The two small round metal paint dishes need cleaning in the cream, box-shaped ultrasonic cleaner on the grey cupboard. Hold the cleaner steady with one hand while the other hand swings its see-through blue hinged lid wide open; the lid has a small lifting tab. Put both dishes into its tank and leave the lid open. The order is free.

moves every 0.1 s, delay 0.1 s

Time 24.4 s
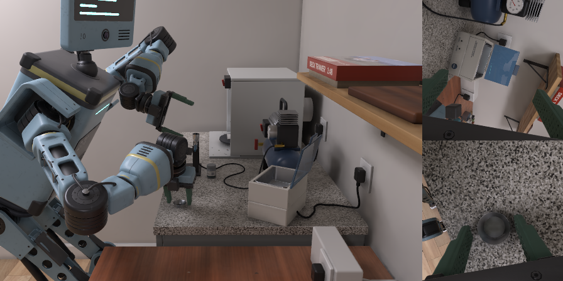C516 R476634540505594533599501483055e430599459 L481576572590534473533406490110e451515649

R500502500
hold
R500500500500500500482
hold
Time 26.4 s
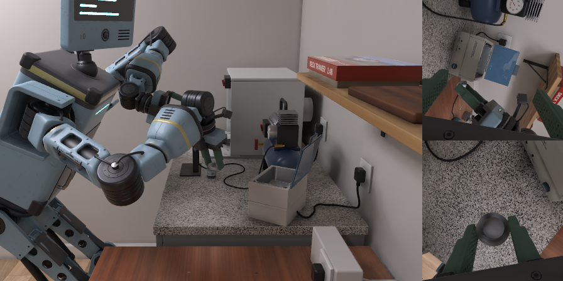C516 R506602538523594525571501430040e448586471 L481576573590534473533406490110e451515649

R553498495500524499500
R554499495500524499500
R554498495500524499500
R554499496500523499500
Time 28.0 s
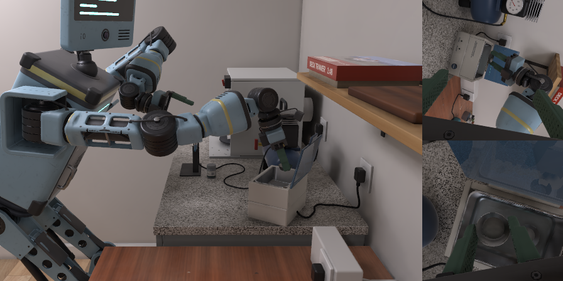C516 R556604534534594500501500400040e467568508 L481576573590534473533406490110e451515649

R499538498
R499530500
R500518500
R500508500
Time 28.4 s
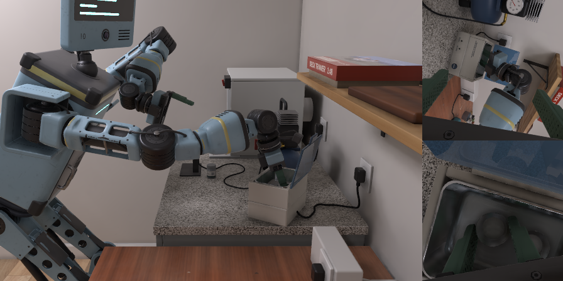C516 R556618533534594500501500400040e465577506 L481576573590534473533406490110e451515649

R500505500
hold
hold
hold
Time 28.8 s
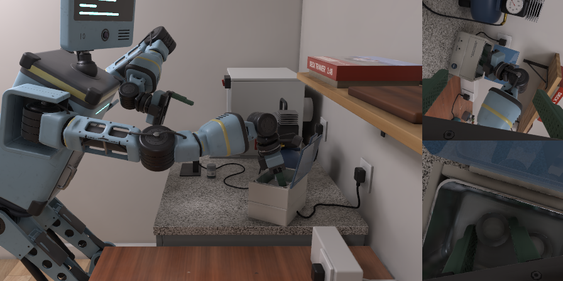C516 R556620533534594500501500400040e465578506 L481576573590534473533406490110e451515649

R500502500500500500510
R500502500500500500508
hold
hold
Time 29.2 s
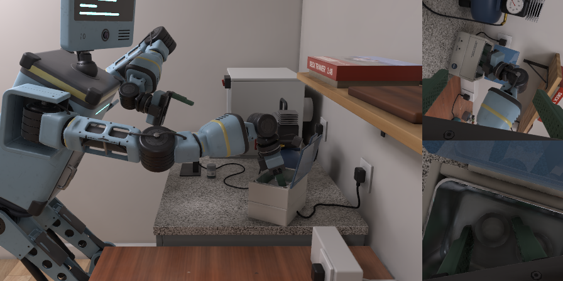C516 R556620533534594500501500400048e465578506 L481576572590534473533406490110e451515649

R500493501
R500481501
R500467500
R499457500
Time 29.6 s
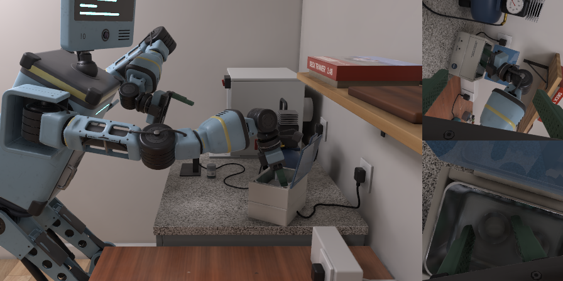C516 R556615533534594500501500400048e465576506 L481576572590534473533406490110e451515649

R492453501500500500519
R479457505
R468462507500500501538
R463467508
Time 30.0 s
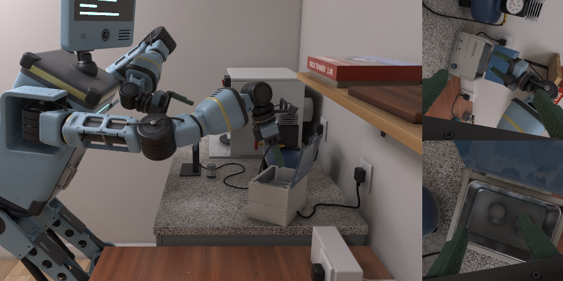C516 R550596534535594500501500400072e466569502 L481576573590534473533406490110e451515649

R461469509500500501531e494502482
R460470509e494499483
R468478506e495491484
R483490503
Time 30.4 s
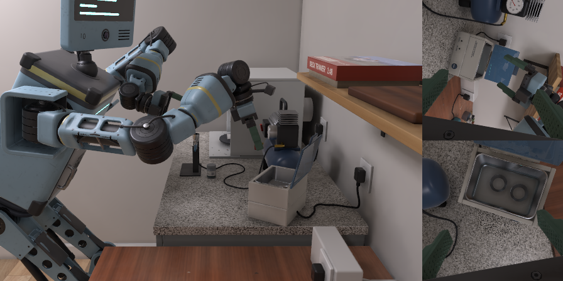C516 R534582538535594500501500400110e464568494 L481576573590534473533406490110e451515649

R496498501
hold
hold
hold
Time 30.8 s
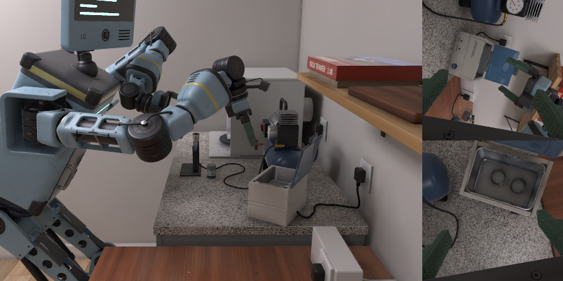C516 R531581538534594500500500400110e463566492 L481576573590534473533406490110e451515649

hold
hold
hold
hold
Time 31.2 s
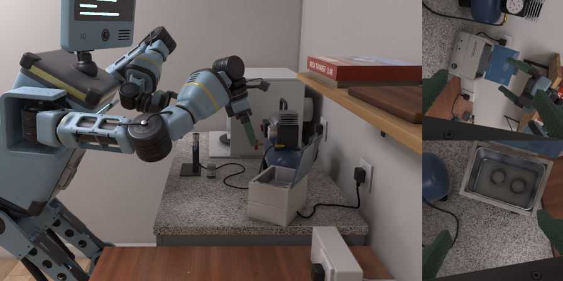C516 R531581538534594500500500400110e463566492 L481576573590534473533406490110e451515649

hold
hold
hold
hold
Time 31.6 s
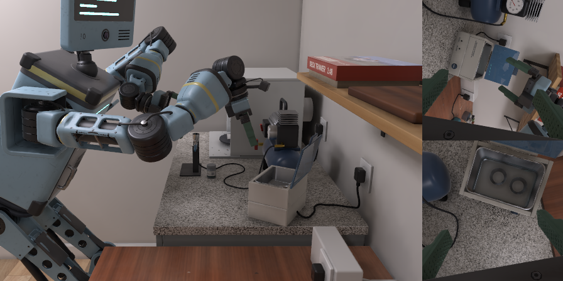C516 R531581538534594500500500400110e463566492 L481576573590534473533406490110e451515649

hold
hold
hold
hold
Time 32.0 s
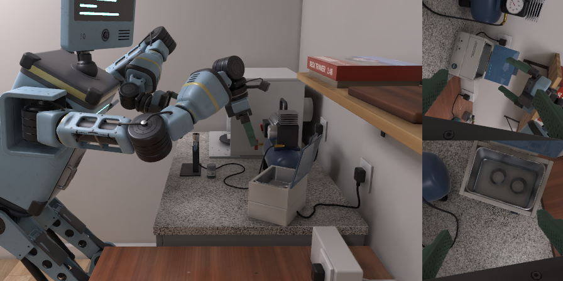C516 R531581538534594500500500400110e463566492 L481576572590534473533406490110e451515649

done
